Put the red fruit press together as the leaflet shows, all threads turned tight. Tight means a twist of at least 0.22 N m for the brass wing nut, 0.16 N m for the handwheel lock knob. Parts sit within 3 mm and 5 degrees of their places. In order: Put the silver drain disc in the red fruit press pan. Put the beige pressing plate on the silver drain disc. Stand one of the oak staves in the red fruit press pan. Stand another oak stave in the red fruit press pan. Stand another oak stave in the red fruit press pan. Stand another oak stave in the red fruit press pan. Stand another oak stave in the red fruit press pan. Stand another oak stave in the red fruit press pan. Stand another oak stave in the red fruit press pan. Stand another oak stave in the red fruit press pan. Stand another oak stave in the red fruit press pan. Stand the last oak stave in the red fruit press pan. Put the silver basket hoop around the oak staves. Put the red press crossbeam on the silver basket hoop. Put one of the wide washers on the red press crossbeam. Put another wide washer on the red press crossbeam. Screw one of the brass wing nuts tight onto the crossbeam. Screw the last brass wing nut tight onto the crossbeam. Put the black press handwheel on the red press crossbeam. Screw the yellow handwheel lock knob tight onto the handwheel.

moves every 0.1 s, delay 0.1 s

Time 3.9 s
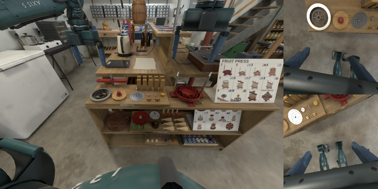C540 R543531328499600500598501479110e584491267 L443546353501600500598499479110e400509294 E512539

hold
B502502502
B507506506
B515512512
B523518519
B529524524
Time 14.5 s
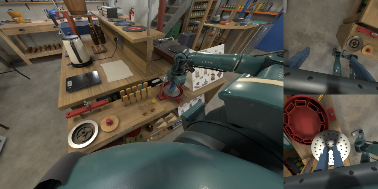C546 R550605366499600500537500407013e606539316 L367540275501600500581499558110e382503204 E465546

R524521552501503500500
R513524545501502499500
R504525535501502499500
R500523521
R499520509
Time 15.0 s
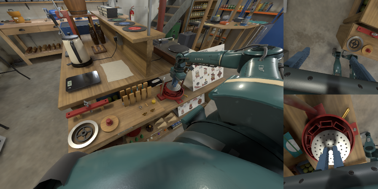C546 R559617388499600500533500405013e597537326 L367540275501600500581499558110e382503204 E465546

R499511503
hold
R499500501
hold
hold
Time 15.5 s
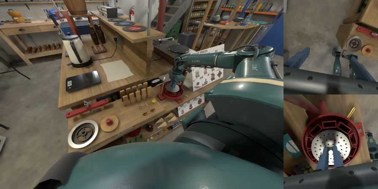C546 R559621389499600501533501405013e594538329 L367540275501600500581499558110e382503204 E465546

R500501500
R500502499
R500503499
R501504499
R500505500
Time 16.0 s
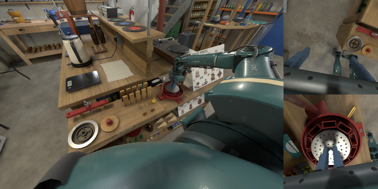C546 R559622389499600501533501405013e594538329 L367540275501600500581499558110e382503204 E465546

R500505500
R500505500
R500505500
R500504500
R500504500
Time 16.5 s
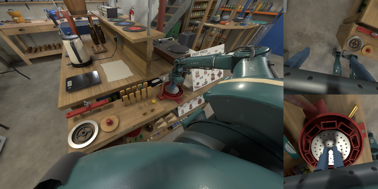C546 R559625389499600501532501405013e593539329 L367540275501600500581499558110e382503204 E465546

R500505499
R500505499
R500504500
R500504501
R500504500
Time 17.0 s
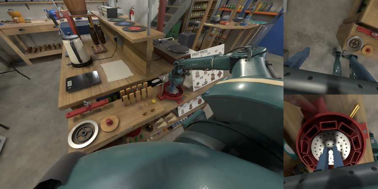C546 R559628389499600501533501405013e592539330 L367540275501600500581499558110e382503204 E465546

R500503500
hold
hold
R500501500500500500517
hold
hold
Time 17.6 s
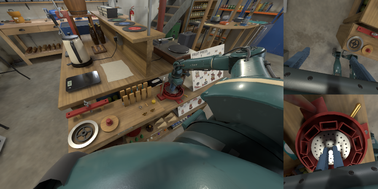C546 R559629389499600501532501405016e592540330 L367540275501600500581499558110e382503204 E465546

hold
R500498499
R500487500
R500474499
R499466494
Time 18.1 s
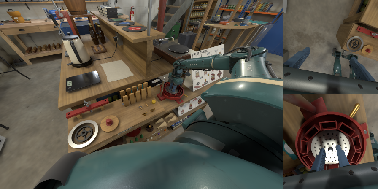C546 R559627389499600501533501405030e593539330 L367540275501600500581499558110e382503204 E465546

R497464487
R494467475500499500500
R488472464500498500512
R478478455499498500500
R469484451499498500500
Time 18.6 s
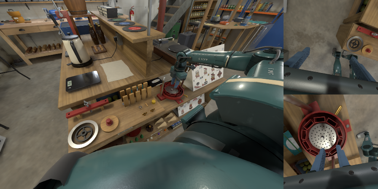C546 R556609378499600501534502406030e602538320 L367540275501600500581499558110e382503204 E465546

R461490452499498500500
R455494455499498500500
R451498459499497501500
R448501463e477492525 Le501500500
R446504466499498500500e468487532
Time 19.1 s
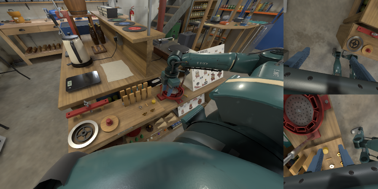C546 R535603354499600501538501408042e602538321 L367540275501600500581499558110e382503204 E465546

R446504469500497500500
R444507470
R443508473499498501500
R442509475499497501500e437494528
R441510476
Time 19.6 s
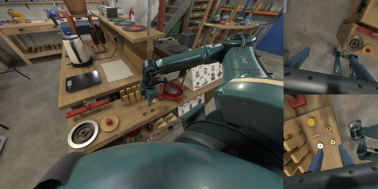C546 R505606336499600500542500409042e578532339 L367540275501600500581499558110e382502204 E465546

R441509477500498500500
R441509478500497501500
R441510479500497501500
R442510481
R448508484500498501500e444506493
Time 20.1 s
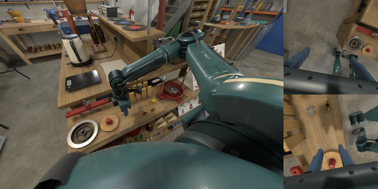C546 R473608321500600500545500411042e541530343 L367536274501600500582499557110e381500203 E465546

R457507487500498501500
R471506492
R483506496
R491503499
hold
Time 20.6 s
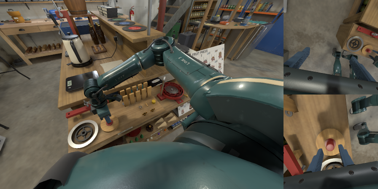C546 R453615317500600500548500412042e520536342 L367540275501600500581499558110e382502204 E465546

hold
hold
hold
R501510501
R501520501
R501524500
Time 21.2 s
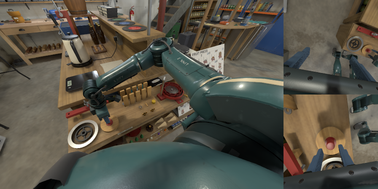C546 R452617317499600500548501412042e519537342 L367540275501600500581499558110e382502204 E465546

R500521500
R500512500
R500504501500499500460
R500500501500500500460
R500500500500500500460
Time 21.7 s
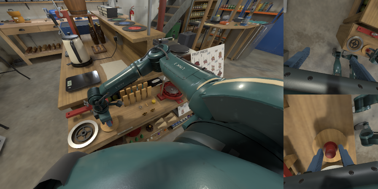C546 R452625317499600500549500413041e518542342 L367540275501600500581499558110e382502204 E465546

hold
hold
hold
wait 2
R506491502
R514483505500501500500
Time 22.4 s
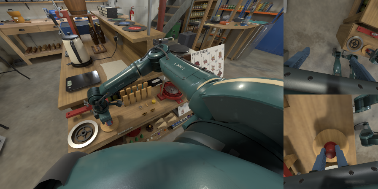C546 R452625317499600500549500413025e518542342 L367540275501600500581499558110e382502204 E465546

R525480509
R537480513500501500500
R549481518500502500500
R556483521500503499500e562484505
R559484523e566487499
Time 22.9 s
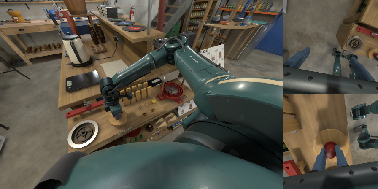C546 R469615323498600500547501412025e537535346 L367540275501600500581499558110e382502204 E465546

R560484523500502499500e568491492
R560485524500503499500e568494486
R559486524e567498479 Le499500500
R559488526500502500500e565503472
R559490526500503500500e559507467
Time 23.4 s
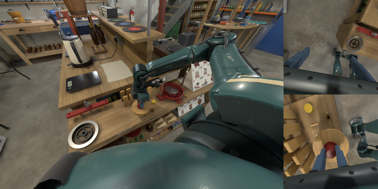C546 R501608337499600500543501410025e574532340 L367540275501600500581499558110e382503204 E465546

R558491528
R558493529500502499500
R557495532500503499500
R556499534
R554503536500502499500 L500500500
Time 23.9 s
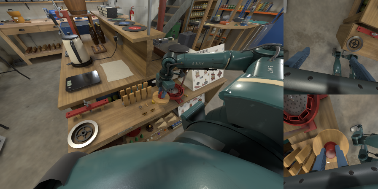C546 R532603352498600500538501408025e601537322 L367539275501600500581499558110e382503204 E465546

R552506539500503499500
R547511544
R539514549501502500500
R523516548
R507517544500502499500
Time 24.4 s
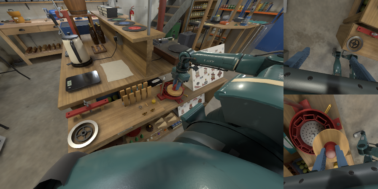C546 R558608374498600500534501406025e606539316 L367539275501600500581499558110e382502204 E465546

R498515532e476494526
R494513519e483495517
R495507509501500500500e490497509
hold
hold
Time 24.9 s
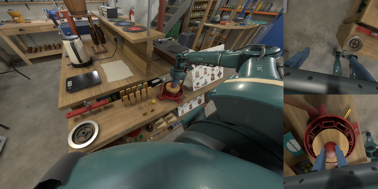C546 R559616389499600500533501406025e596537327 L367540275501600500581499558110e382503204 E465546

R500500500
hold
R500501500
R500502500
R500503500
R500504500
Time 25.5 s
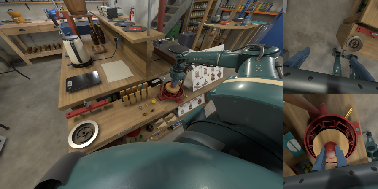C546 R559617389499600501533501405025e596538327 L367541275501600500581499558110e382503204 E465546

R500504500
R500504500
R499504500
R499504500
R500504500
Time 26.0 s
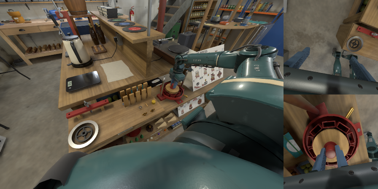C546 R559619389498600501533501405025e595538328 L367541275501600500581499558110e382503204 E465546

R500504500
R500504500
R500504500
R500504500
R500503500
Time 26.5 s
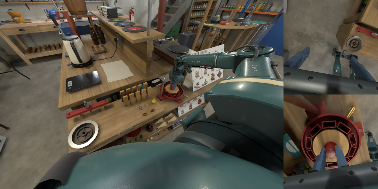C546 R559622389498600501533501405025e594538328 L367541275501600500581499558110e382503204 E465546

hold
hold
R500501500500500500517
hold
hold
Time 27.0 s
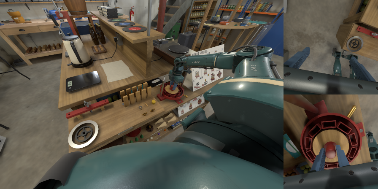C546 R559623389498600501533501406034e594539329 L367541275501600500581499558110e382503204 E465546

hold
R500494500
R498483500
R492475502
R483472506500499500500
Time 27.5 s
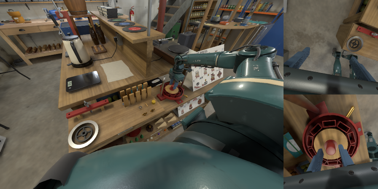C546 R558618389498600501533501405042e595538328 L367541275501600500581499558110e382503204 E465546

R471472508500497500484
R460474508500496500500e478488515
R451479503500495500500
R447484497500495500500
R447491486500495500500
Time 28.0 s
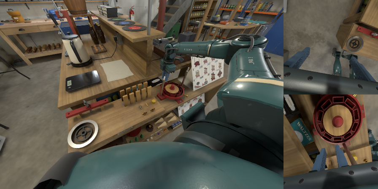C546 R538603392498600501539501408026e587532334 L367539275501600500581499558110e382502204 E465546

R451496476500495500500
R458500470500496500500
R467503470500496500500
R478504475
R487504482499498501500e497496501
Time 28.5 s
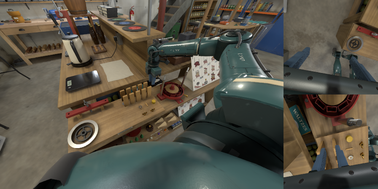C546 R515602378499600501547501412026e578530338 L367539275501600500581499558110e382502204 E465546

R493503490e498498501
Re500500500
hold
R500500500
hold
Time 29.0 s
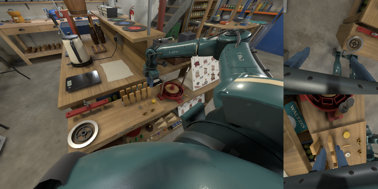C546 R513604374498600500548501412026e577530339 L367540275501600500581499558110e382503204 E465546

R500505500
R500513501
R500517501
R500517500
R500513500
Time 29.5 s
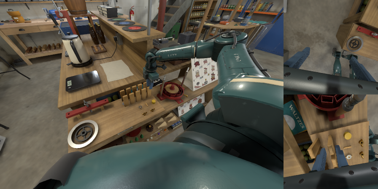C546 R513609374498600500548501412026e576531339 L367539275501600500581499558110e382503204 E465546

R500506500
R500501500500501500474
hold
hold
hold
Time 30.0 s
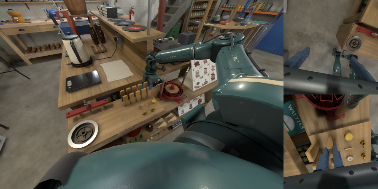C546 R512611374498600500547501412012e575532340 L367539275501600500581499558110e382503204 E465546

hold
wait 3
R500488500
R501475500500499500500
R505469503500496500500
R511469507500492500500
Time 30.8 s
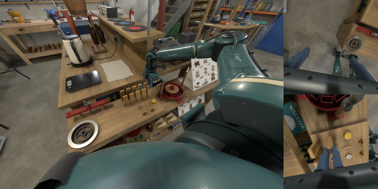C546 R513606374498600500547501412011e577531339 L367540275501600500581499558110e382502204 E465546

R523471513500486500500
R534474518500479499500e517495490
R545477522500472499500e521498487
R553480523500468500500e522501486
R558485521500466500500
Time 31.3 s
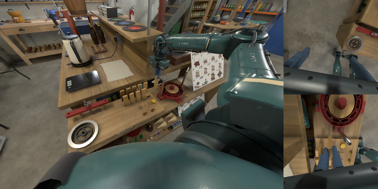C546 R527591382499600500573501432011e586529334 L367539275501600500581499558110e382502204 E465546

R560490517500465499500
R561496513500465499500
R560502509500465499500
R553511505500469500500
R543519503500475500500
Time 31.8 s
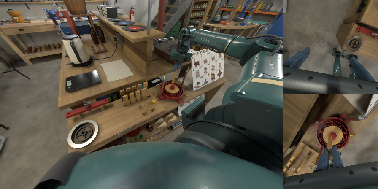C546 R560587391498600500599502490011e598533325 L367539275501600500581499558110e382502204 E465546

R530523501500482499500
R518522500500489499500
R508514500500495500500
R502505500
R500500500
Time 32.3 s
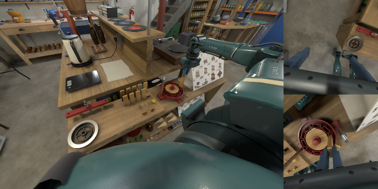C546 R575597392499600500598501519011e601536322 L367539275501600500581499558110e382502204 E465546

hold
hold
R499501501
R499502501
R500504500
R500505499
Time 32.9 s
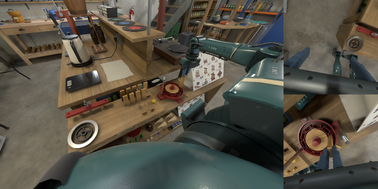C546 R575598392498600500598502519011e601536322 L367539275501600500581499558110e382502204 E465546

R500506499
R500505500501500500500
R500505501
R500505500
R500505500
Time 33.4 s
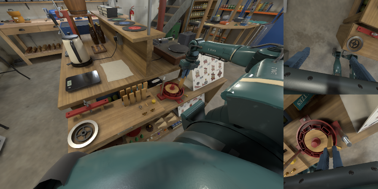C546 R575601392498600501598502519011e601536322 L367539275501600500581499558110e382502204 E465546

R500505500
R500506500
R500506500
R500505500
R500505500
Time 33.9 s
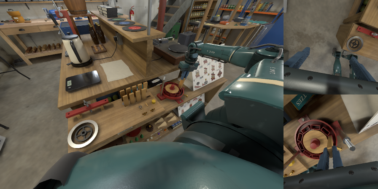C546 R575604392498600501598501519011e601537322 L367539275501600500581499558110e382502204 E465546

R500504500
R500504500
hold
hold
R500500500
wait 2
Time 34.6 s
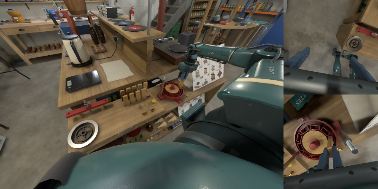C546 R575605392499600501598501519011e601537322 L367539275501600500581499558110e382502204 E465546

hold
R500500500500500500515
hold
hold
hold
R500495500
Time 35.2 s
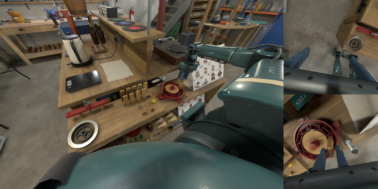C546 R575605392499600501598501519026e601537322 L367539275501600500581499558110e382502204 E465546

R498484500500501500500
R493476500500504500500
R483477499500510500500
R470483499500517500500
R456490498500525500500
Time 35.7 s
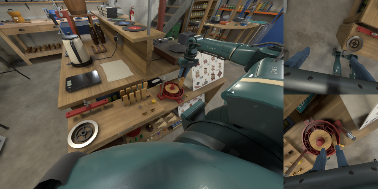C546 R569596392499600501600501508026e601536322 L367539275501600500581499558110e382502204 E465546

R445496496499530500500
R439501493499534500500
R437505491500536500500e475491519
R438508488501536500500e473491519
R439509484501536501500e472493518
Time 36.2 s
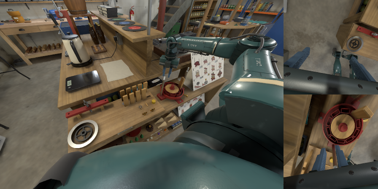C546 R538595388499600500587501450026e590532331 L367539275501600500581499558110e382502204 E465546

R440511480500537501500e469495518
R444511484500532501500
R452511497500521501500
R464510509500511501500
R479508513
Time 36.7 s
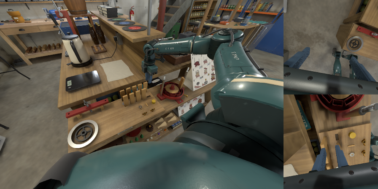C546 R509601382499600500550501413026e573530341 L367539275501600500581499558110e382502204 E465546

R491506511500501500500
R497503506
hold
hold
R500508500
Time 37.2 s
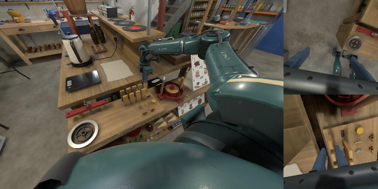C546 R505603386499600500548501412026e565531343 L367539275501600500581499558110e382502204 E465546

R500516500
R501519500500501500500
R501516500
R500509500
R500503500500500500474
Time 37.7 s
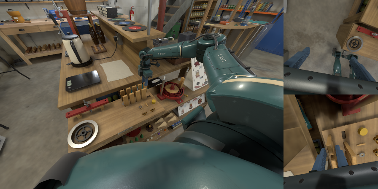C546 R505611386499600500547501412026e564534344 L367539275501600500581499558110e382502204 E465546

hold
hold
hold
hold
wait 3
R500487500
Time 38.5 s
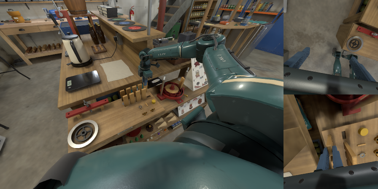C546 R505611386499600500547501412011e564534344 L367539275501600500581499558110e382502204 E465546

R500474499
R502469495
R507471490e514485494
R518474487500502500500
R529476487500505500500
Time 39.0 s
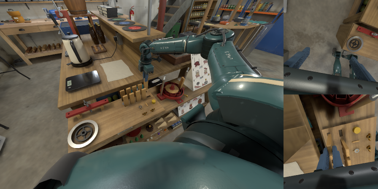C546 R506599383499600500547501412011e568529342 L367539275501600500581499558110e382503204 E465546

R541479497499516500500
R548482510499527500500
R551486518500532500500
R552489521500532499500
R552493521500532499500
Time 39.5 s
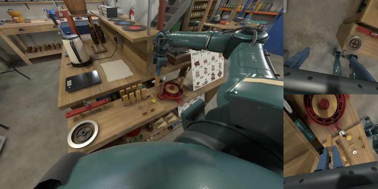C546 R529586382498600501512501401011e585526331 L367537274501600500582499557110e381500203 E465546

R552497521500532500500
R552502521500532500500
R550507520500531499500e506502496
R544513518500528499500e503502498
R536518515501523500500e501503500
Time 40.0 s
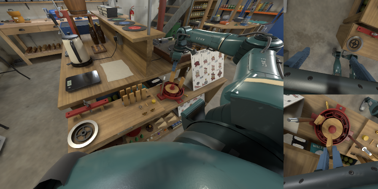C546 R557586393498600500453499412011e592529326 L367537274501600500582499557110e380500203 E465546

R525520510500516500500
R515517507500509500500
R507511503501504499500
hold
R499500500500500500500
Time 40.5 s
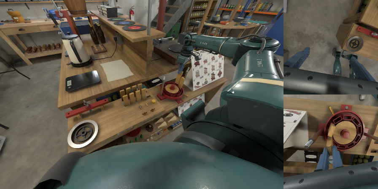C546 R570595398499600501431500428011e592530326 L367537274501600500582499557110e381500203 E465546

hold
hold
hold
R500501500
R500502500
R500504500
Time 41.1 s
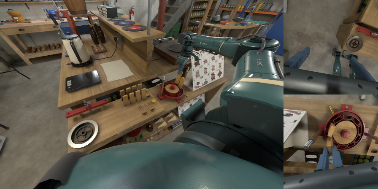C546 R570595398499600501431500428011e592530326 L367537274501600500582499557110e381500203 E465546

R500505500
R500505500
R500505500
R500505500
R500505500
